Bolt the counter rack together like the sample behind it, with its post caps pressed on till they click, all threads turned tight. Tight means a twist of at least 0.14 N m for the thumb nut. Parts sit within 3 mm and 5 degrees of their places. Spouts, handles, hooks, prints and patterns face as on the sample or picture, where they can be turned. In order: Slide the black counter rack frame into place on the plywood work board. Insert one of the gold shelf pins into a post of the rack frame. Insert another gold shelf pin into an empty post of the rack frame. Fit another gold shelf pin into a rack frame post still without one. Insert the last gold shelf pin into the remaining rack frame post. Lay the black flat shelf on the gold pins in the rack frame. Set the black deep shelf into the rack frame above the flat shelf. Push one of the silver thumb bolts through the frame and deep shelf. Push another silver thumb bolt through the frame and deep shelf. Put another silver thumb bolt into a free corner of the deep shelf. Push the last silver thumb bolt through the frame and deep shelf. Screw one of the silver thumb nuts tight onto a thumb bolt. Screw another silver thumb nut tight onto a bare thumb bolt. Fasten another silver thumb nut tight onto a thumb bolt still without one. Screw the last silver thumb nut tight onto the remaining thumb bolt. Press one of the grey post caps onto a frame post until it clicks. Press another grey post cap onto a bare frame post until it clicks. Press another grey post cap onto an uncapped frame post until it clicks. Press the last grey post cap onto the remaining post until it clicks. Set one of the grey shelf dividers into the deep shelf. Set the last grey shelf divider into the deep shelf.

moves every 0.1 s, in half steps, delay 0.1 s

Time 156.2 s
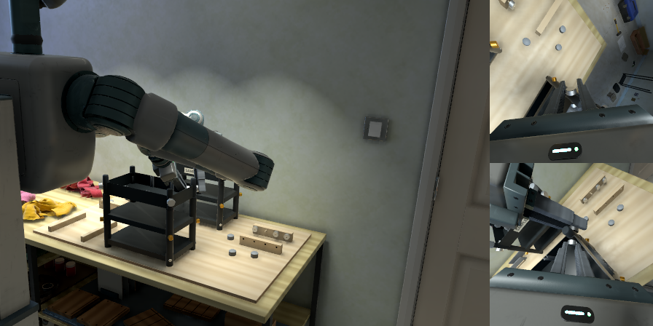C515 R452624606531576557529550418019e509581534 L466626606517587454530451418029e372567617

L509568465e514530477
L501548486503500500500
L494510511503500500500
L487466530
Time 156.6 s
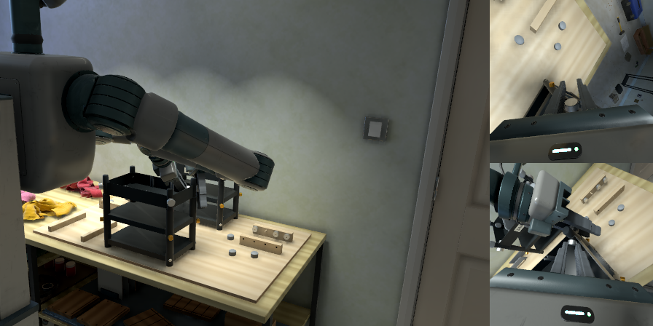C515 R452623606530576558530550419019e509581534 L468637601516588455530452417029e374572613

L484432539503500500500
L481418544504498502500
L484426533
L491448511504500502500
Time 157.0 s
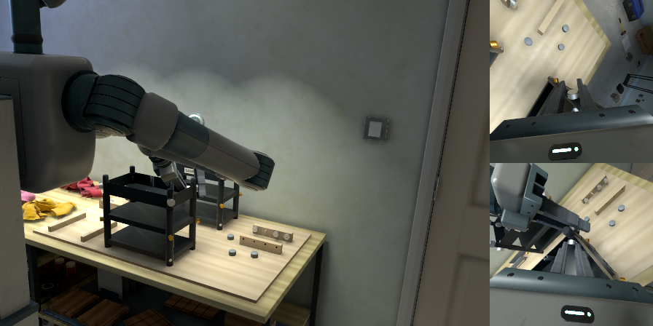C515 R452623606530576558530550419019e509580534 L466627608516589457531454417029e372568616

R497498497 L501486486
L506532468
L511564461501500501500
L512580457503500500500e520538474
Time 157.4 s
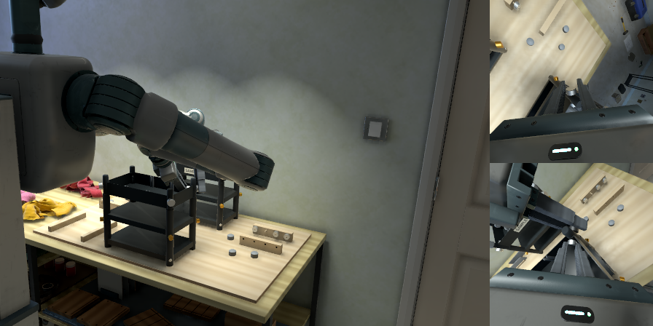C515 R453624606530576557530550418019e509581534 L466627607515590459531456416029e372566617

L509570468503500500500
L499548490503500500500
L491508511503500500500
L486464529504500502500
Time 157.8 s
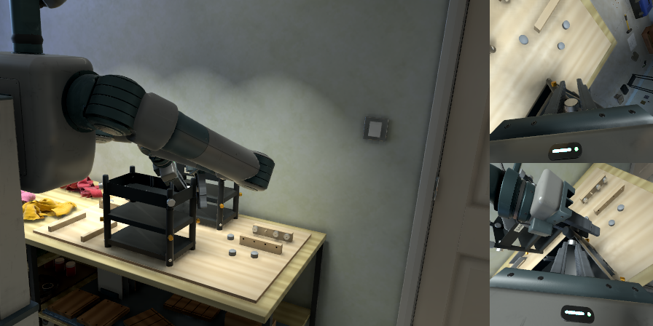C515 R453624606530576558530550419019e509581534 L468638602514590460531457415029e374571614

L484430536
L482414540503500500500
L486424529503500500500
L494448508503500500500
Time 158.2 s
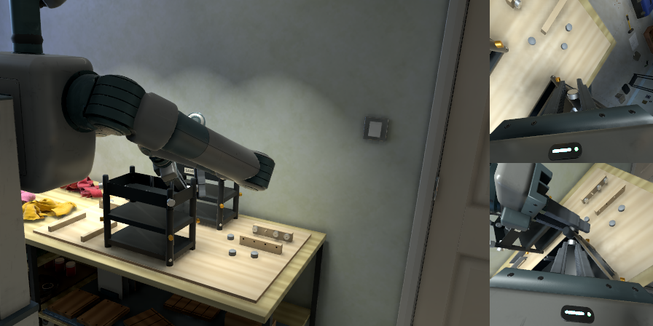C515 R453623606530576558530550419019e509580534 L466627608514591462531459414029e373566617

L501488486504500502500
L506534471
L508566464
L509582462503500500500e515540475
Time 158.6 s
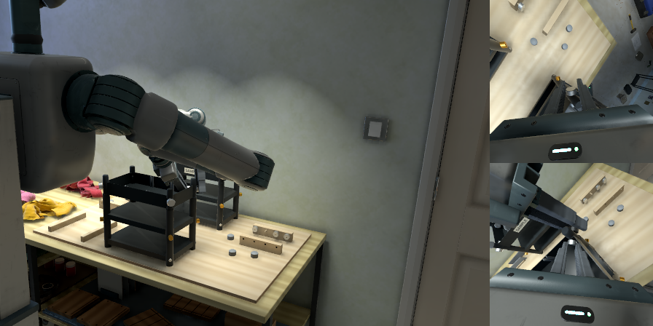C515 R453624606531576557530550418019e509581534 L466627607513592464532462413029e373564617

L504572472
L499548493503500500500
L492508512503500500500
L487464525
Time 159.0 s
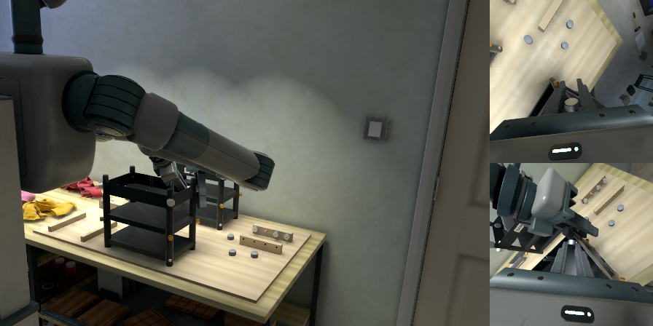C515 R453624606530576558530550419019e509581534 L467638604513593465532463413029e374570614

L486428532504500502500
L483412534
L487422525504500502500
L494448505
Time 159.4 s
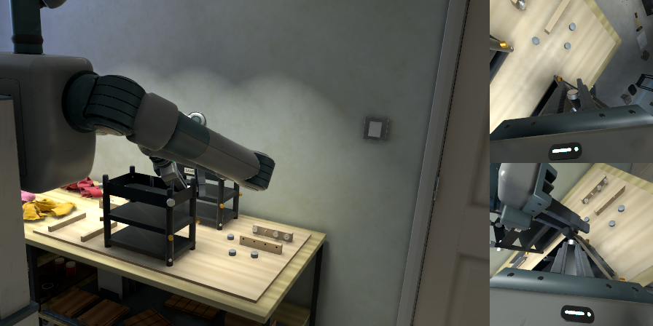C515 R453623606530576558530550419019e509580534 L466627608512594467532465412029e373565617

L501490486503500500500
L506534473503500500500e511514488
L507568469
L507584466503500500500
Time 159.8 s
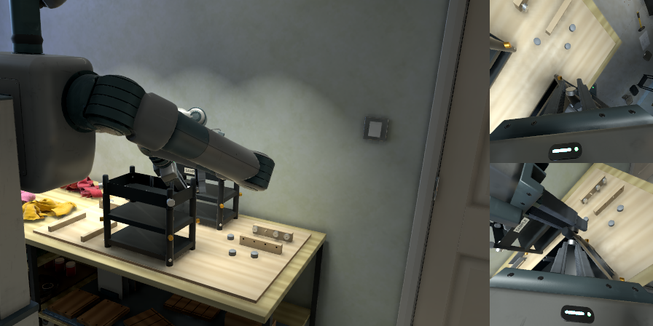C515 R453624606531576557530550418019e509581534 L466627607511595469533467411029e373563617

L503574476
L497548494503500500500
L491506514503500500500
L487462525504500502500
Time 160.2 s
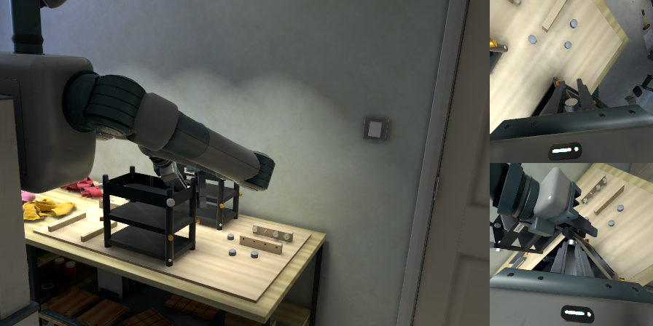C515 R453624606530576558530550419019e509580534 L467638604511595470533469411029e375569614

L486428529
L486410529503500500500
L490420519503500500500
L496446501e505466509
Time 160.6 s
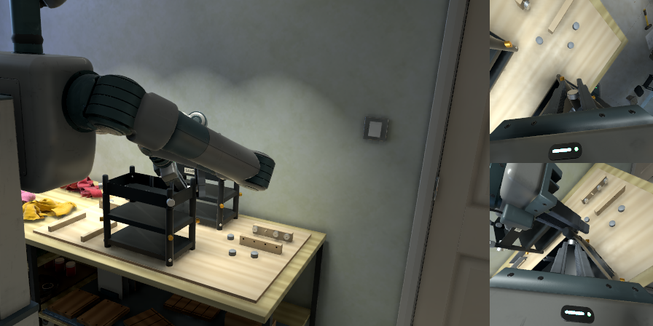C515 R453623606530576558530550419019e509580534 L465627609510596472533471410029e374564617

L499472490503500500500
hold
hold
L497496494
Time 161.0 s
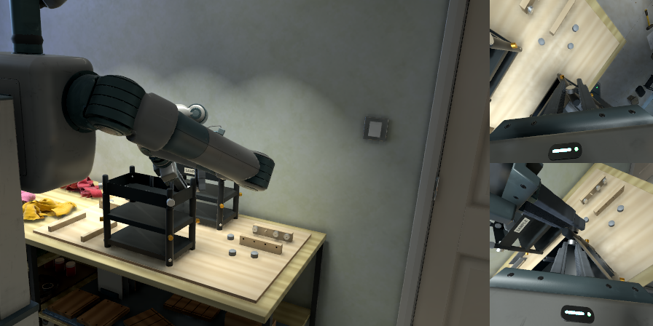C515 R453623606531576558530550419019e509581534 L466623609510596474533473410029e374560618

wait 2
L501528486500500500500
L504558478501500501500
L506586471
R494496500500498500500 L506586473501500501500
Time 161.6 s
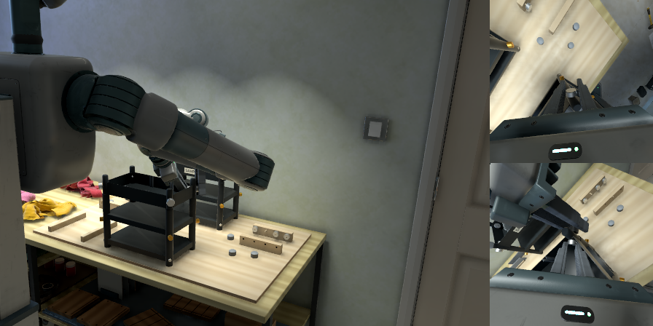C515 R453624606531576557530550418019e509581534 L466629607509596475533473410029e374562617

R493496501 L499564487503500500500
L494532505
L490482519
L487442525503500500500
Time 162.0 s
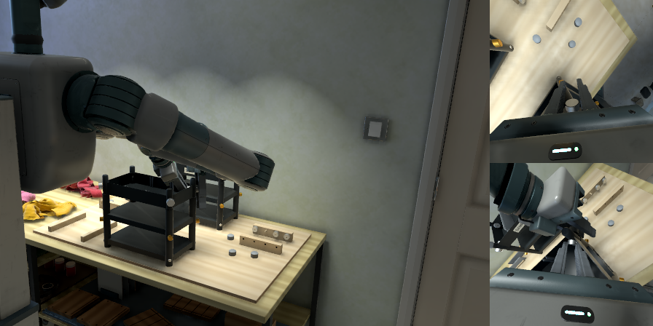C515 R453624606531576557530549418019e509581534 L467639606508597476533475409029e376568614

L487414525504500502500e496448520
L489408521e498444518
L494430505503500500500
L499466490503500500500
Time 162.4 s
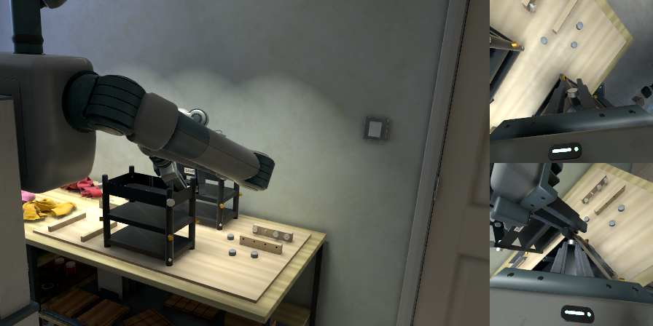C515 R453624606530576558530550419019e509580534 L465626610508597478534477409029e375561617

L501518477
L504556478504500502500
L504584475
L504588478
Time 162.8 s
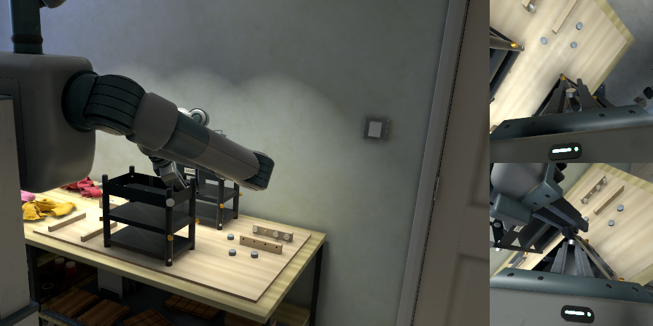C515 R453624606531576557530549418019e509580534 L466629608507598480534479408029e375561617

L499566490503500500500
L493532507
L491482516504500502500
L489440521e498460515
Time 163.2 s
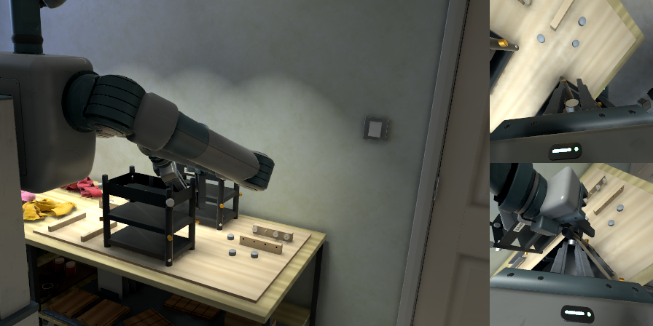C515 R453624606531576557530549418019e509581535 L466639607507598482534481408029e377567614

L490412519503500500500
L491410516503500500500
L494436505
R496496496 L496470496
